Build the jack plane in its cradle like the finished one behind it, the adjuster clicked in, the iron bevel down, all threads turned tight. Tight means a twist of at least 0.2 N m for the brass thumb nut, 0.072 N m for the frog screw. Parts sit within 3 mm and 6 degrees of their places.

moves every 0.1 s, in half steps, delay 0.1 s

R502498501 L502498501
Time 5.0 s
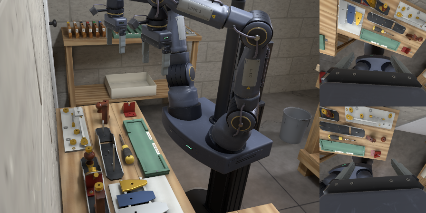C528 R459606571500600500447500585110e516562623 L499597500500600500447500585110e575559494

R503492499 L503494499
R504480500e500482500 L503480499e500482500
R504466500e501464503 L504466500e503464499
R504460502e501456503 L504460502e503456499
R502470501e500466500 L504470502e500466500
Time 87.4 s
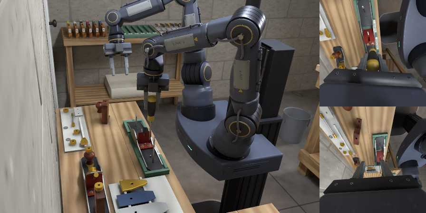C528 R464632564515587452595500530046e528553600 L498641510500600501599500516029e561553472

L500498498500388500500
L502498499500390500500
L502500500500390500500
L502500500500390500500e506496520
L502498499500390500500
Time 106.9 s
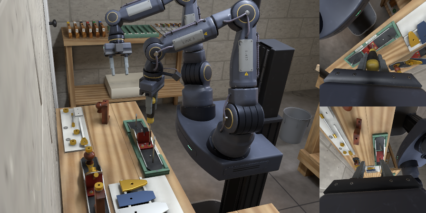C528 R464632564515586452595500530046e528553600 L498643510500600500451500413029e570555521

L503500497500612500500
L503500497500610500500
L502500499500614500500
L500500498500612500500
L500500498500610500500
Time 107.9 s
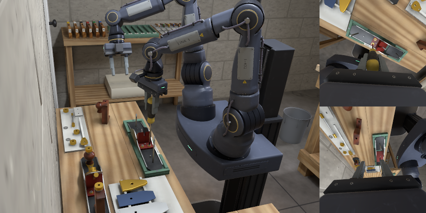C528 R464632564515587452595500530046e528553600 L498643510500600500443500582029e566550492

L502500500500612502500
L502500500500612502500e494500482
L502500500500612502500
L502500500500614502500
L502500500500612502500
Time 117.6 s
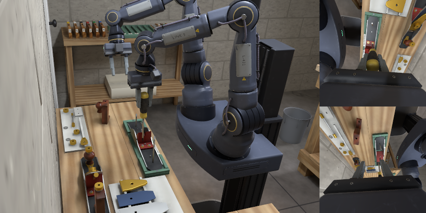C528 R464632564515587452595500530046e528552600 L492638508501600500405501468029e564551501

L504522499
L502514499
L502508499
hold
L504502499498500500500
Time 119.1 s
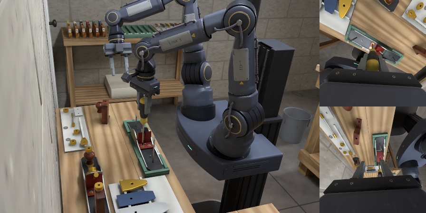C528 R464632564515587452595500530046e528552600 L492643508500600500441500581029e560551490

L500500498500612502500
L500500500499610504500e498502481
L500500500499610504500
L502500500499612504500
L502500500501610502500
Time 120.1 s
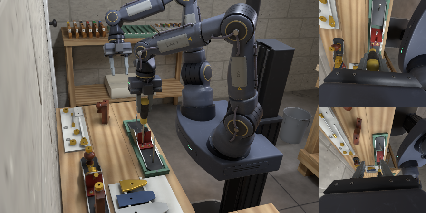C528 R464632564515587452595500530046e528552600 L492643508500600500598500520029e557552478

L504500501502612500500e497504487
L504500501502612500500
L504500501502612500500
L504500501502612499500
L504500499502610499500
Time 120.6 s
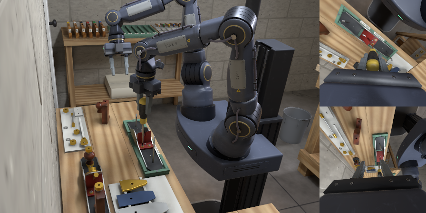C528 R464632564515587452595500530046e528553600 L492643508500600500569500428029e556553474

L504500499502610499500
L504500499500612498500
L504500499500604498500
L504500499500566498500
L504500499500528498500
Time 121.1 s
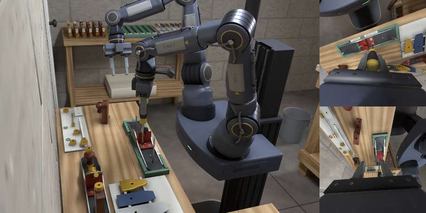C528 R464632564515587452595500530046e528553600 L492643508500600500482500402029e554555470

hold
hold
L504494499500492498500
L504490499500484498500
L504488499500480498500
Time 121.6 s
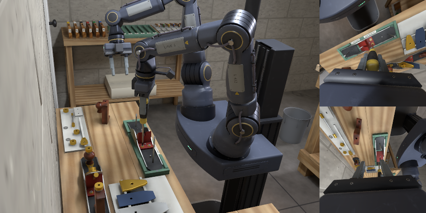C528 R464632564515587452595500530046e528553600 L492642508500600500480500402029e554555469

L502490500500474498500e502496511
L500492500500444500500
L501496502500412500500
L501498502500394500500
L502498500500392500500
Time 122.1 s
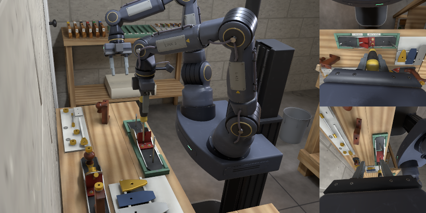C528 R464632564515587452595500530046e528552600 L492641508501600501530501405029e555554471

L502498500500392500500
L502498500498392500500
L500498500498392500500
L500498500500392500500
L500500500500390500500e510494521
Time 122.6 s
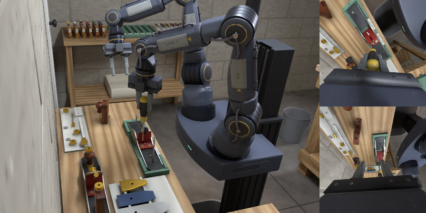C528 R464632564515587452595500530046e528552600 L492641508500600501596500472029e557553475

L502500500500390500500
L502498500500390500500
L500498498500390500500
L500498498500390500500
L500498498500392500500
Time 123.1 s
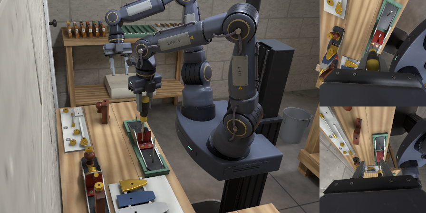C528 R464632564515587452595500530046e528553600 L492641508499600501576500565029e559552479

L502498499500390500500
L502500499500392500500
L502500499500392500500e506496528
L502498499500390500500
L502498499500390500500
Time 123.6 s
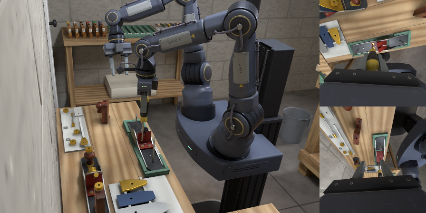C528 R464632564515587452595500530046e528553600 L491641508499600500489500599029e560551484

L502498499500390500500
L502498499500392500500
L504498499500392500500
L504498499500390500500
L504500499500392500500e506500536
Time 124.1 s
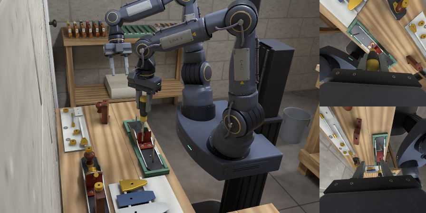C528 R464632564515587452595500530046e528552600 L492641508500600499411500546029e561550491

L504498499500390500500
L504498499500392500500
L504498499500392500500
L504500499500388500500
L504498501500388500500
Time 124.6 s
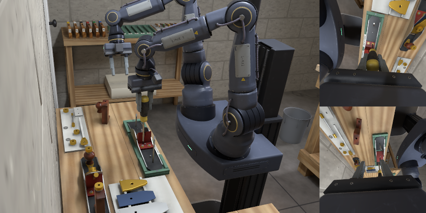C528 R464632564515587452595500530046e528552600 L492641508501600500413501451029e563551500

L502498500500390500500e506510555
L502498500498394500500
L504500501498398500500e503526591
L504502501500434500500e502526581
L502504500500472502500
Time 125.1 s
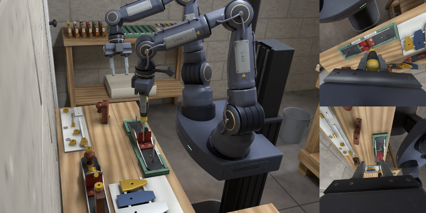C528 R464632564515587452595500530046e528552600 L492641508501600500488500401029e564554515

L500508498e495512523
L503510497e493510521
Le495508513
L504502499
hold
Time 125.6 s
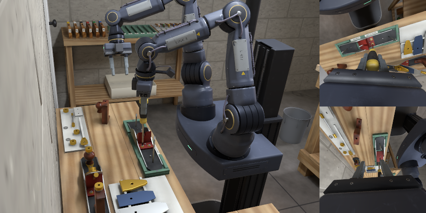C528 R464632564515587452595500530046e528552600 L492642508500600500493500400029e564557524

hold
L504502499500546498500
L504502499500590498500
L503500497500610498500
L503500497500614498500
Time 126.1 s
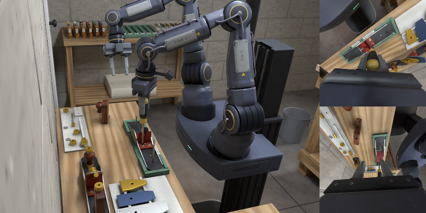C528 R464632564515586452595500530046e528553600 L492643508500600500454500411029e564556520

L503500497500612498500
L503500497499612498500
L503500497499610498500
L501500496498612500500
L501500496498614500500
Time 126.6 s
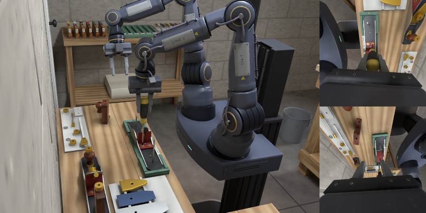C528 R464632564515586452595500530046e528553600 L492643508500600499400500491029e563552504

L501500496498612500500
L501500496498610500500
L500500498498612501500e495498470
L500500498498612501500
L500500498500610502500
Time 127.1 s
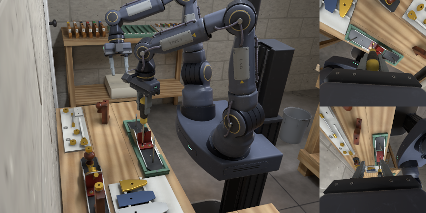C528 R464632564515587452595500530046e528552600 L492643508500600500440500580029e561551493

L500500498500612502500
L500500500500614502500
L500500500499610504500
L502500500499610504500e498502481
L502500500501610502500
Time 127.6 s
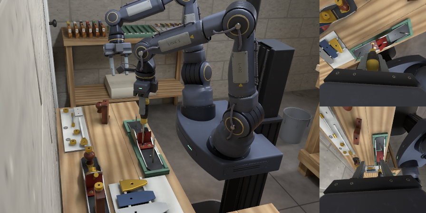C528 R464632564515587452595500530046e528552600 L492643508500600500534500594029e559551485

L502500500500612502500
L502500500501612502500
L504500501501614502500
L504500501501612502500
L503500503502610500500
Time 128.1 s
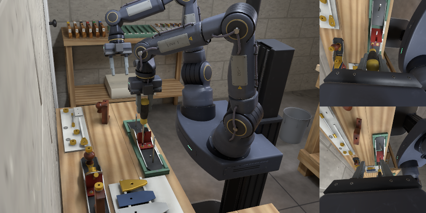C528 R464632564515587452595500530046e528552600 L492643508500600500598500521029e558552480

L502500500502614500500e495504486
L504500501502612500500
L504500501502612500500
L504500501502612500500
L504500499502612499500
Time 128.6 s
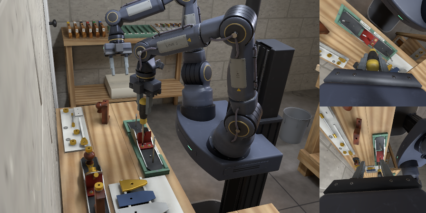C528 R465632564515587452595500530046e528553600 L492643508500600500570500428029e556553476

L504500499502612499500
L504500499500612498500
L504500499500606498500
L504500499500566498500
L504500499500528498500
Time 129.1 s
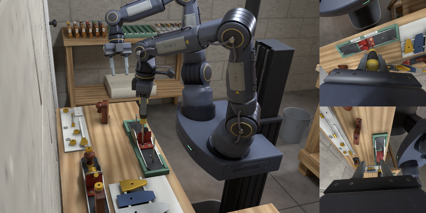C528 R464632564515587452595500530046e528553600 L492643508500600500482500402029e555554471

hold
hold
L502496499500492498500
L504490499500484498500
L504488499500480498500
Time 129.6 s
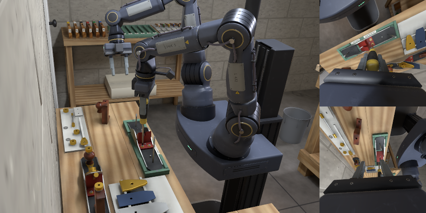C528 R464632564515587452595500530046e528553600 L492643508500600500480500402029e555555470

L502488500500474498500
L500492500500444500500e505494515
L502496500500412500500
L501498502500394500500
L502498500500392500500
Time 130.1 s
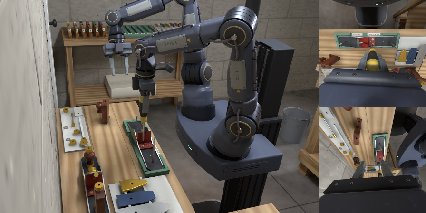C528 R464632564515587452595500530046e528552600 L492641508501600501529501404029e556553473

L502498500500390500500
L502498500500390500500
L500498502500390500500
L500500502500388500500
L502500500500388500500
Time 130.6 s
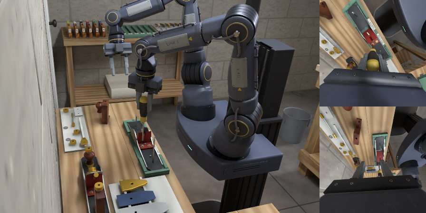C528 R464632564515587452595500530046e528552600 L492641508500600502596501472029e558552476

L502498499498392500500e507496524
L500498498500392500500
L500498500500390500500
L500498498500388500500
L502498499500390500500
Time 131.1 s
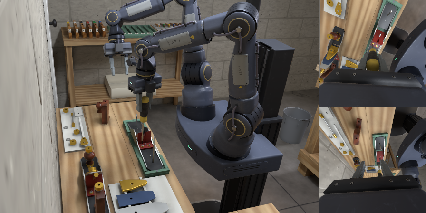C528 R464632564515587452595500530046e528552600 L492641508499600501577501564029e559551481

L502500499500390500500
L502500499500392500500e506498528
L500498498500390500500
L502498499500392500500
L503498497500390500500
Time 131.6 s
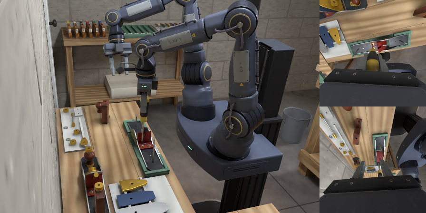C528 R464632564515587452595500530046e528553600 L491641508499600499489501599029e561551487

L502498499500388500500
L502498499500388500500
L504498499500392500500e508500537
L504498499500392502500
L504498499500390502500
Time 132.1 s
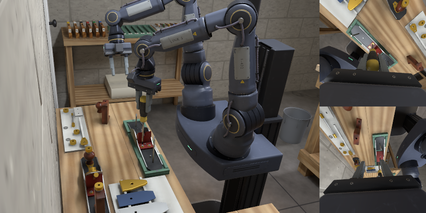C528 R464632564515587452595500530046e528553600 L492641508500600499411501545029e562551494

L504500499500392500500
L504500499500390500500
L504498499500392500500
L504498499500392500500
L504498501500390500500e503512556
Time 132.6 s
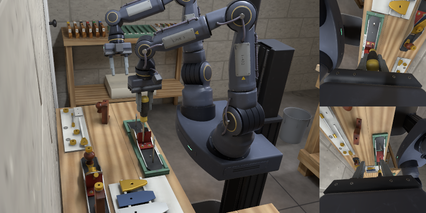C528 R464632564515587452595500530046e528553600 L492641508501600499413501451029e564552504

L502498500500392500500
L502498500500392500500
L502500500500396500500e500528578
L504502501500434500500e497528573
L502504500498476501500
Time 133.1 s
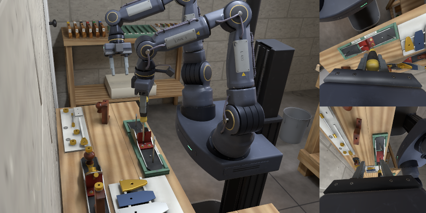C528 R464632564515587452595500530046e528553600 L492641508501600501488501401029e564556520

L503508497e495512523
L503510497500500500500e494512519
L504506499e495508511
L504502499e497504505
hold
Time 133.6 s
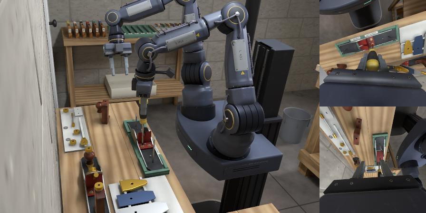C528 R464632564515587452595500530046e528552600 L492643508500600500493500400029e563559528

hold
L504500499500544498500
L505500497500590498500
L503500497500612498500
L503500497500610498500
